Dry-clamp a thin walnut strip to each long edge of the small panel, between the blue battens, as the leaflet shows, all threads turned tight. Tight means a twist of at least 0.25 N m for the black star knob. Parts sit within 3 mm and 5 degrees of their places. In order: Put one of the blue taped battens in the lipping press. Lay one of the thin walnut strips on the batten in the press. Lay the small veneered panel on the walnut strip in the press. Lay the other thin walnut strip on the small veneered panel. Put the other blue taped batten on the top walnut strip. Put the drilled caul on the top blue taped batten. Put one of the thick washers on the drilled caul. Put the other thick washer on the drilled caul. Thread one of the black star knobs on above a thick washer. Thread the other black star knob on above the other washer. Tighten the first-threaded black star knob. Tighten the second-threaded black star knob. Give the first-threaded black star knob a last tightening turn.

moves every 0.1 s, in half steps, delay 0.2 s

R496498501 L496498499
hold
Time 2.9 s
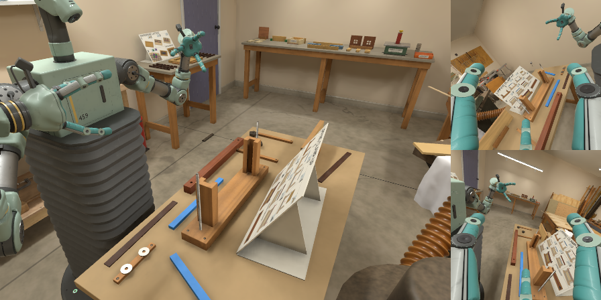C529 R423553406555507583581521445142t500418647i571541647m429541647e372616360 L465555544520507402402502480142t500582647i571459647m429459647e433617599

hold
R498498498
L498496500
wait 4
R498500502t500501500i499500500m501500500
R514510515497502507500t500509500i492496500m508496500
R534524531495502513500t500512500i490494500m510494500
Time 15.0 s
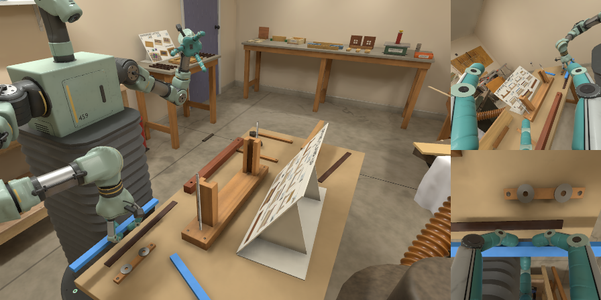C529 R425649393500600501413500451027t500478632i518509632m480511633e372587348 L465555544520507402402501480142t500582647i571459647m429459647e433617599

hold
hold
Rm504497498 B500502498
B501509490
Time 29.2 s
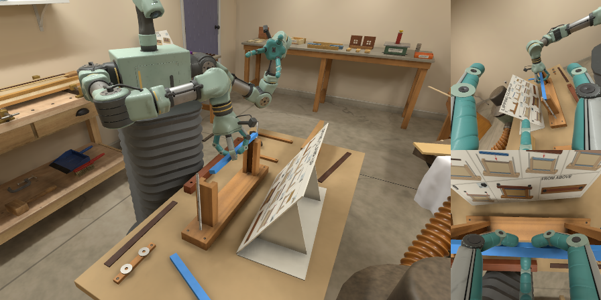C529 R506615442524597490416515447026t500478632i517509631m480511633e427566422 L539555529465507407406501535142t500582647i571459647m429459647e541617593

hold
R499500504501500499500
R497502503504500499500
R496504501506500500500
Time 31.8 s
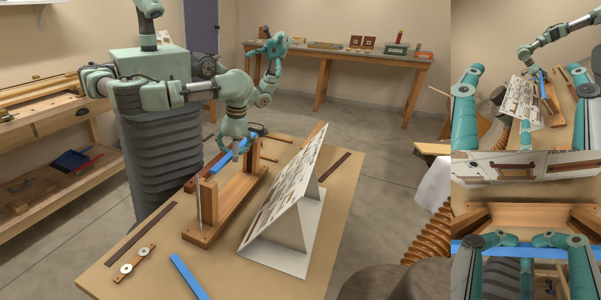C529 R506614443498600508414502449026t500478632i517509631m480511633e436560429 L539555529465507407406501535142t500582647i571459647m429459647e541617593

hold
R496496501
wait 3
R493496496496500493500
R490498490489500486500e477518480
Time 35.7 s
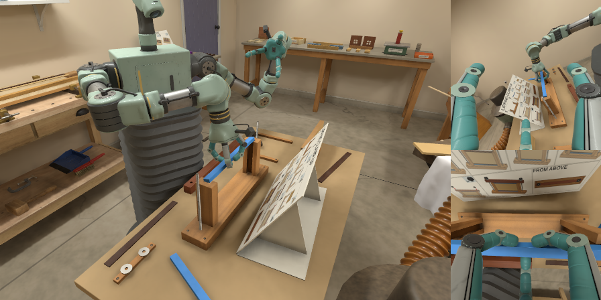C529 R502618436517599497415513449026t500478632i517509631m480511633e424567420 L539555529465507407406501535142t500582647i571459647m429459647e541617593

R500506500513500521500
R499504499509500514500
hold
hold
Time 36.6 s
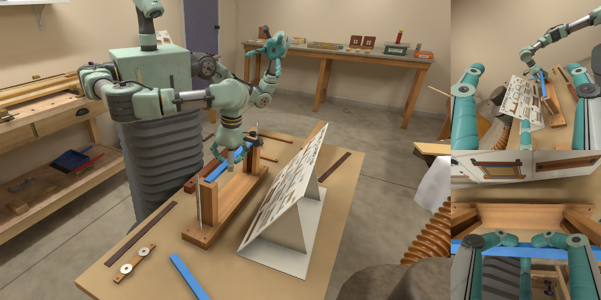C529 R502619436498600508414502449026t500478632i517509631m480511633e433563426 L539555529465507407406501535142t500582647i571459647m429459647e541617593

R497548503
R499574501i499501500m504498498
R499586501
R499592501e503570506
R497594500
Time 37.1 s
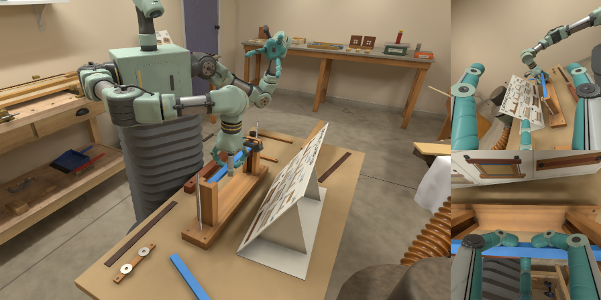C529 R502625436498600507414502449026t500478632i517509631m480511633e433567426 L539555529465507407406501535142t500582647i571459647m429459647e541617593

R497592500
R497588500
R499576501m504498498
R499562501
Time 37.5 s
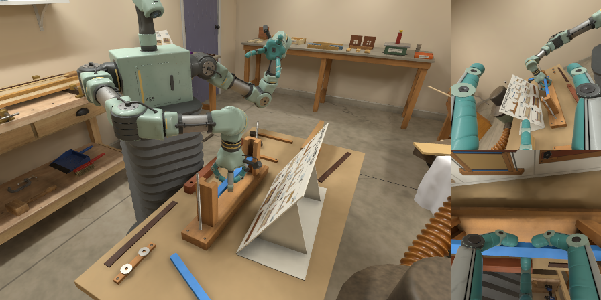C529 R502639436498600508414502449027t500478632i517509631m480511633e433578426 L539555529465507407406501535142t500582647i571459647m429459647e541617593

R499544501
R496532501
R497518500
hold
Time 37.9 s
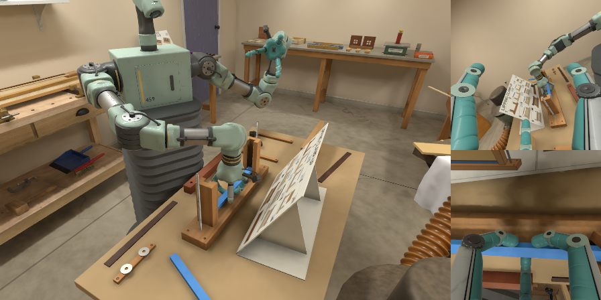C529 R502651436498600508414502449027t500478632i517509631m480511633e433585428 L539555529465507407406501535142t500582647i571459647m429459647e541617593

hold
hold
hold
hold
hold
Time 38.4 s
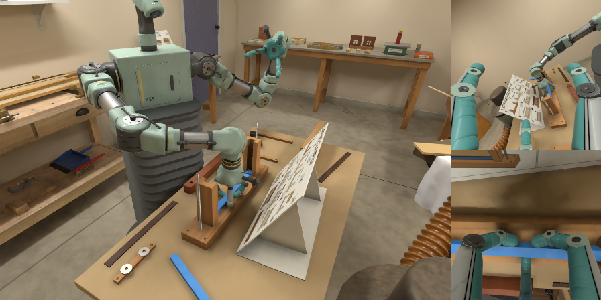C529 R502654436498600507414502449027t500478632i517509631m480511633e433586428 L539555529465507407406501535142t500582647i571459647m429459647e541617593

Rt500499500i500501500m503498498
R499500501t500496500i504503501m499500499
Rt500493501i507505501m496503499
R496496501t500493501i508506502m495503500
R496472501497502497500i508506502m495503500
R493444501496506493500t500497500i508505502
R487414501491514486500i504502501
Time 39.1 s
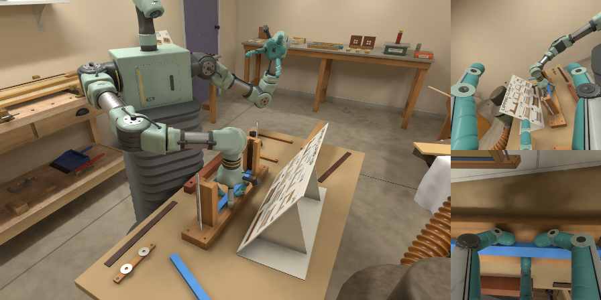C529 R502654436498600507414502449038t500472633i522513631m476514633e433587428 L539555529465507407406501535142t500582647i571459647m429459647e541617593

R475396503486520477500i501500500e446458458
R458396506482526473500i499499500e429464452
R442406507480528469500e416474451
R424430509480532469500e408490453
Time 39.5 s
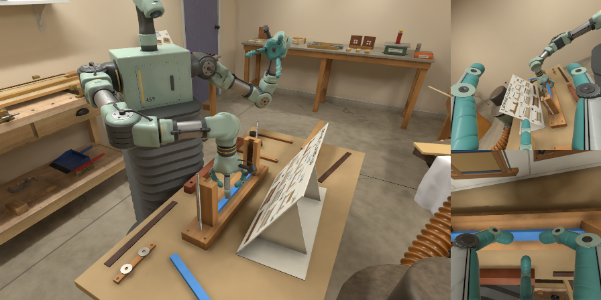C529 R501642436506600502411507456046t500470633i527516633m474515633e429581424 L539555529465507407406501535142t500582647i571459647m429459647e541617593

R408452507483534469500
R393480509489538475500
R383500504494542480500
R377516499500544486500
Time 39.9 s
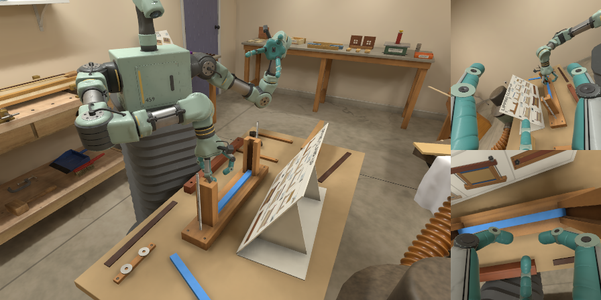C529 R490631437523597489406518470045t500469633i527515633m474515633e414578416 L539555529465507407406502535142t500582647i571459647m429459647e541617593

R374524490504546493500
R376528475506548497500
R378530461507548499500m501500500
R384530444507548501500
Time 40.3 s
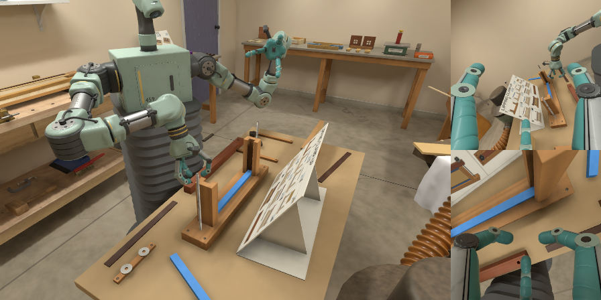C529 R471633436527595482404526493045t500469633i526515633m474515633e397582411 L539555529465507407406501535142t500582647i571459647m429459647e541617593

R391528431508548503500
R404526424513544510500
R415524421521540516500
R426526421527534521500
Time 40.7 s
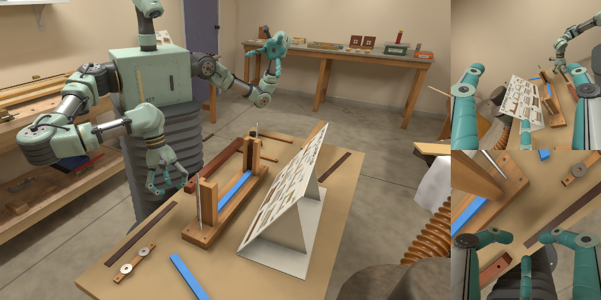C529 R453638427521596480405525520045t500469633i526515633m474515633e379586410 L539555529465507407406501535142t500582647i571459647m429459647e541617593

R433528425530528524500
R439536431528524520500
R446542441525520517500
R462546459517514511500
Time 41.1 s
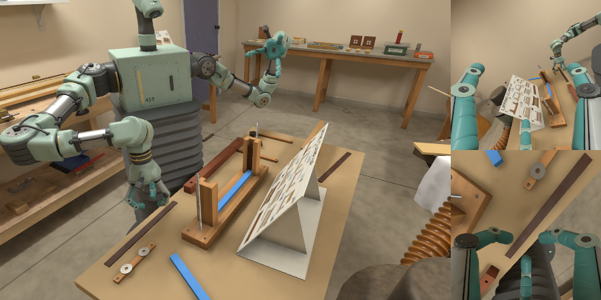C529 R441643415507599491409511540045t500469633i526515633m474515633e368586411 L539555529465507407406501535142t500582647i571459647m429459647e541617593

R477546477510508507500e499530507
R489532492e503526506
R496518499e504520504
Re504508501
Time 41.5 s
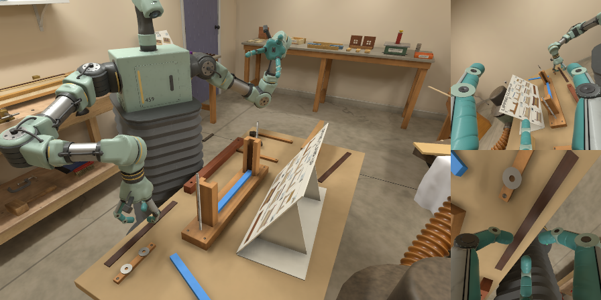C529 R435650408501600500412500547045t500469633i526515633m474515633e365589412 L539555529465507407406501535142t500582647i571459647m429459647e541617593

hold
hold
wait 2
R497516500
R496534501500502500500
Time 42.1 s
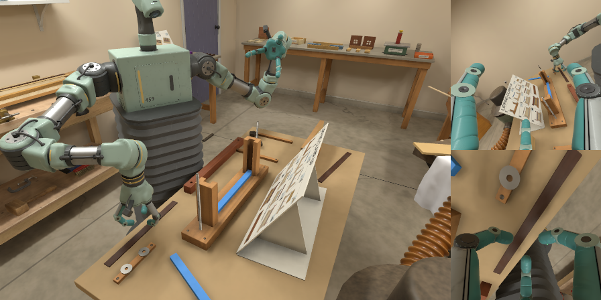C529 R435652408500600500412500547045t500469633i526515633m474515633e365591412 L539555529465507407406501535142t500582647i571459647m429459647e541617593

R496544501
R496544501
R497536500
R497528500499500499500
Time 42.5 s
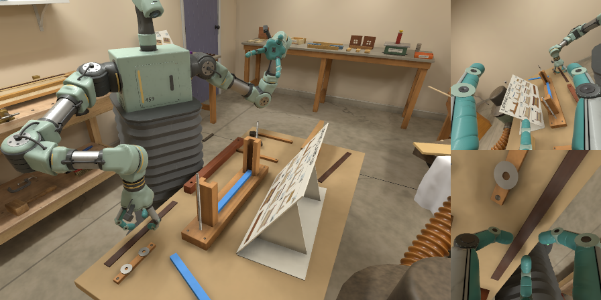C529 R435657408500600501412500548045t500469633i526515633m474515633e365593413 L539555529465507407406501535142t500582647i571459647m429459647e541617593

R499518501
hold
hold
hold
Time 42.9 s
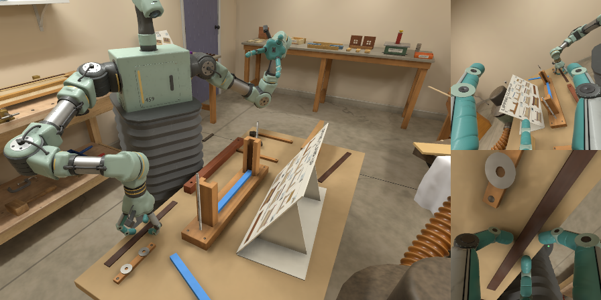C529 R435661408500600500412500548045t500469633i526515633m474515633e365596414 L539555529465507407406501535142t500582647i571459647m429459647e541617593

Rm499499500
Ri499500500
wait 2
Rt500503500i496498500m504498500
R499498501
Rt500505500
Rt500505500i496498500m504498500
Ri496498500m504498500
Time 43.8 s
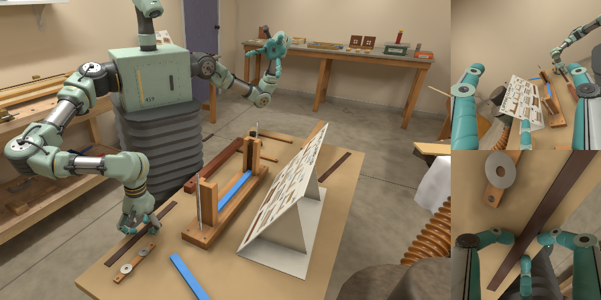C529 R435662408500600500412500548039t500472632i524514632m476514632e365596414 L539555529465507407406501535142t500582647i571459647m429459647e541617593

Rt500503500i496498500m504498500
Rt500503500i496498500m504498500
Rt500503500i496498500m504498500
Rt500499500i496497500m504497500
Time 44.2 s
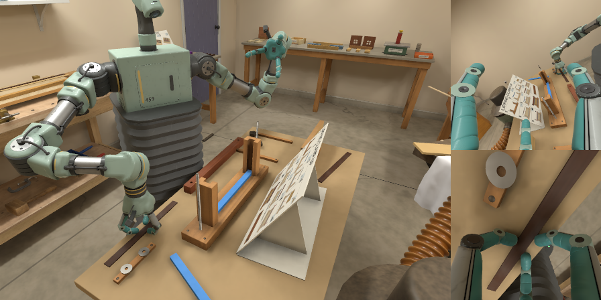C529 R435662408501600500412500548030t500476632i519512632m481511632e365596414 L539555529465507407406501535142t500582647i571459647m429459647e541617593

Ri501499500m504497500
R497498500m504497500
Rt500502499i499499499m501499499
Rt500505498i495498498m502498498
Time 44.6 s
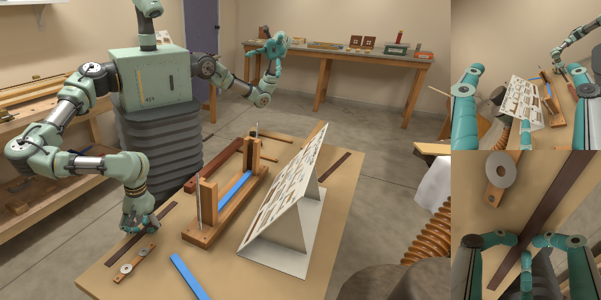C529 R435662408501600500412500548025t500476633i516510633m484510633e365596414 L539555529465507407406501535142t500582647i571459647m429459647e541617593

hold
R497496500t500504499i497497499
R496490501m501497498
R496484501
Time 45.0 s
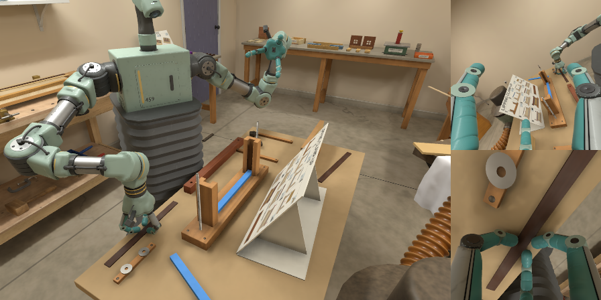C529 R435662408501600500412501548022t500477632i514510632m486510632e365596414 L539555529465507407406501535142t500582647i571459647m429459647e541617593

R497480500i500497499
R499476501i498498499m502498499
R499472501
R499474501
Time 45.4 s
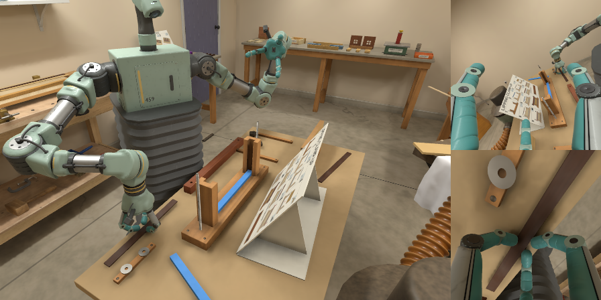C529 R435660408501600500412501548022t500477633i514509632m486509631e364595413 L539555529465507407406501535142t500582647i571459647m429459647e541617593

hold
hold
hold
hold
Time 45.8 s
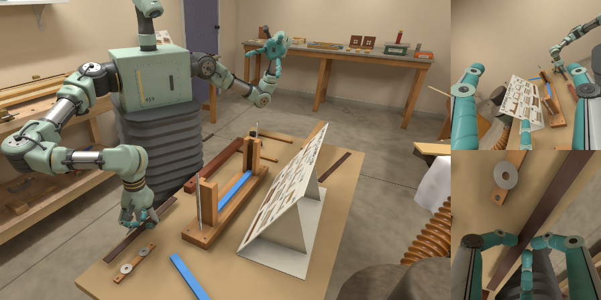C529 R435656408501600500412501548021t500477633i513509632m487509631e364593413 L539555529465507407406501535142t500582647i571459647m429459647e541617593

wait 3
R504474510494500497500
R511450523490500493500
R527428544479500484500
R543424565472500477500
R558424583469500472500
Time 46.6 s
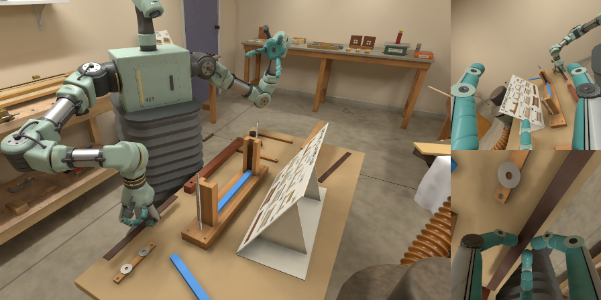C529 R436654409502600498412503548021t500477633i513509632m487509631e365592412 L539555529465507407406501535142t500582647i571459647m429459647e541617593

R568426593470500470500
R577426596483500475500
R582428596494500483500e603470487
R591428590504500487500e619458491
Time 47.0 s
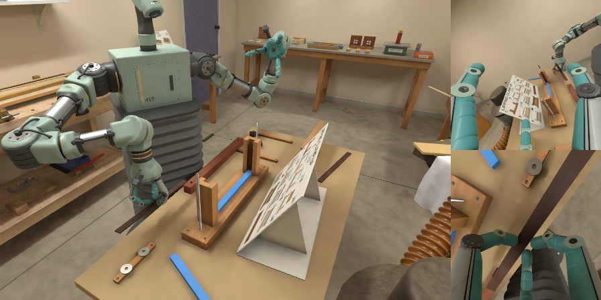C529 R444642420515597482414521546021t500477633i513509632m487509631e368589411 L539555529465507407406502535142t500582647i571459647m429459647e541617593

R598426580507498490500
R608424568507498493500
R612424555507498493500
R619424539506500492500
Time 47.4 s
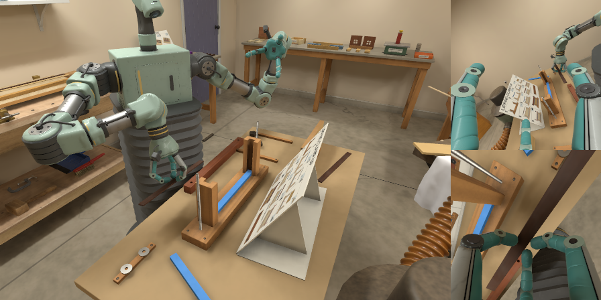C529 R459631434523595481416530546021t500477633i513509632m487509631e386584410 L539555529465507407406501535142t500582647i571459647m429459647e541617593

R622426528506500492500
R626428518503500492500
R624434511501500493500
R616450508494500492500
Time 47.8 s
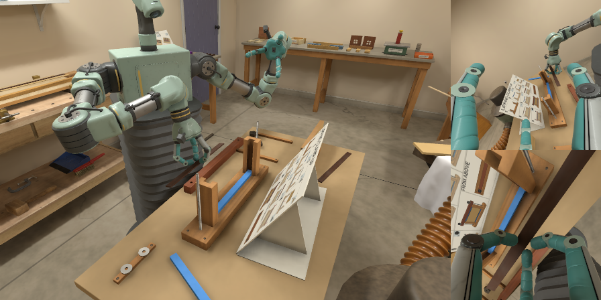C529 R478619442527595484417531547021t500477633i513509632m487509631e405577412 L539555529465507407406501535142t500582647i571459647m429459647e541617593

R602468505487500490500e579466537
R569496504487500490500e557482525
R538518504490500493500e531494514
R513524501e511502506
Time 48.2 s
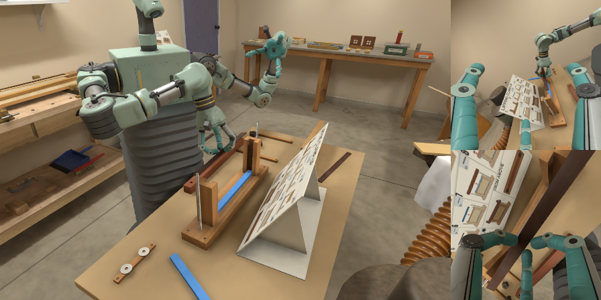C529 R497611443530594483418535546021t500477633i513509632m487509631e420570418 L539555529465507407406501535142t500582647i571459647m429459647e541617593

hold
hold
hold
hold
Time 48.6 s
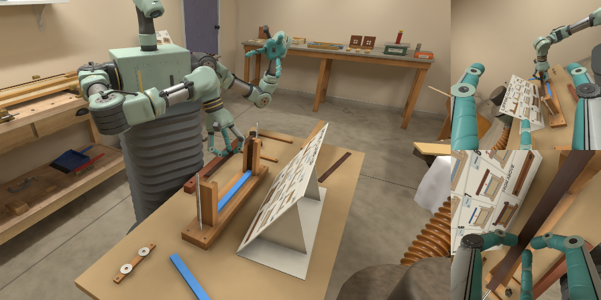C529 R503613444533592479419539544021t500477633i513509632m487509631e424569420 L539555529465507407406501535142t500582647i571459647m429459647e541617593

hold
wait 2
R497500500499502499500
R497504500
R497508500
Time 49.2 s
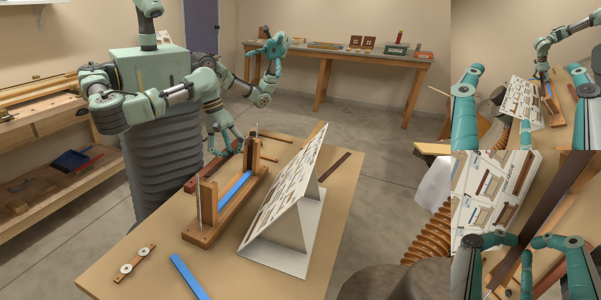C529 R503614443533592479419539544021t500477633i513509632m487509631e424569420 L539555529465507407406501535142t500582647i571459647m429459647e541617593

R497508500
R499508501
R499510501e503496500
R499508504
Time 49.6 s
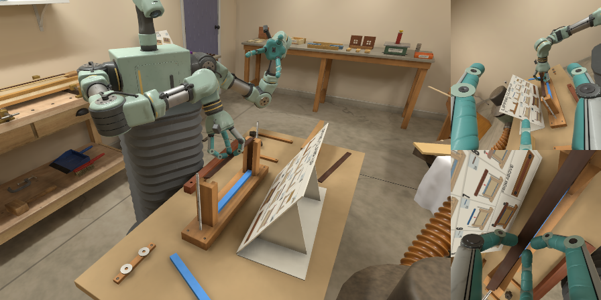C529 R503615443533592478420540545021t500477633i513509632m487509631e424570420 L539555529465507407406501535142t500582647i571459647m429459647e541617593

R500504506
R499500507
R499500504501500499500
R497502503504500499500
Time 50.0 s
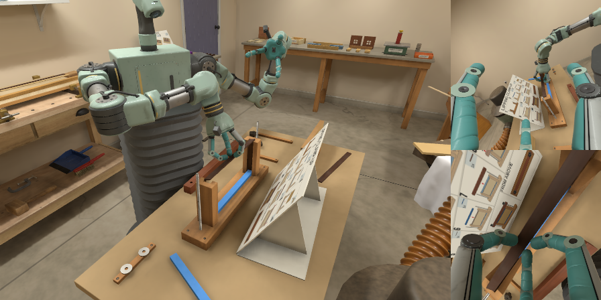C529 R503617444533592478420540545020t500477633i513509632m487509631e424569420 L539555529465507407406501535142t500582647i571459647m429459647e541617593

R496504501
R496502501506500503500
R493500501508500508500
R494498500511500517500
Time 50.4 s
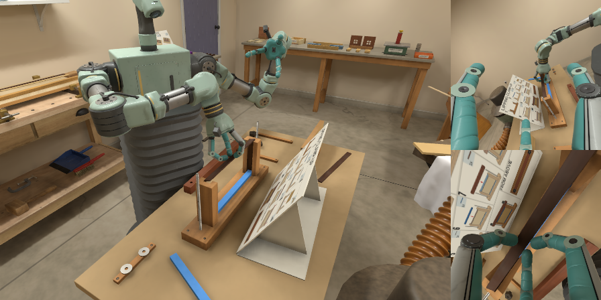C529 R503618444534592479420539546020t500477633i513509632m487509631e423570420 L539555529465507407406501535142t500582647i571459647m429459647e541617593

R496496499514500525500
R497496500517500528500
R499498501518500530500
R500500500516500527500
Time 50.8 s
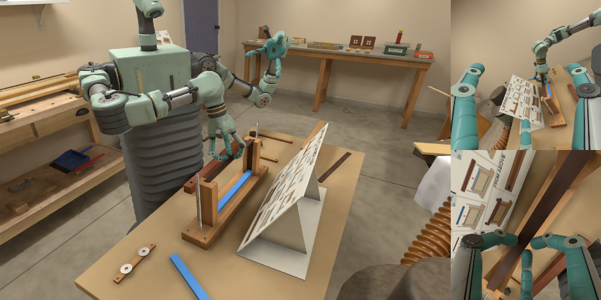C529 R502618444524596485417529548020t500477633i513509632m487509631e425569421 L539555529465507407406501535142t500582647i571459647m429459647e541617593

R500504500513500521500
R499502499509500514500
hold
hold
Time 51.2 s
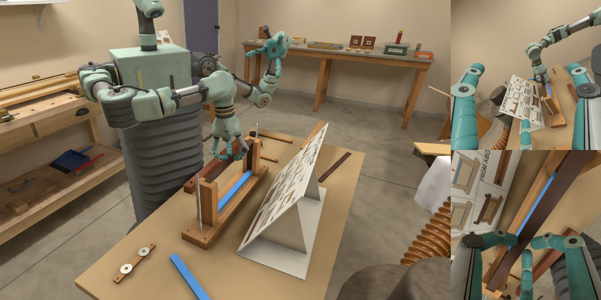C529 R502619444510599493414512550020t500477633i513509632m488509631e430566424 L539555529465507407406501535142t500582647i571459647m429459647e541617593

R497498500
hold
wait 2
R497520500
R497544500
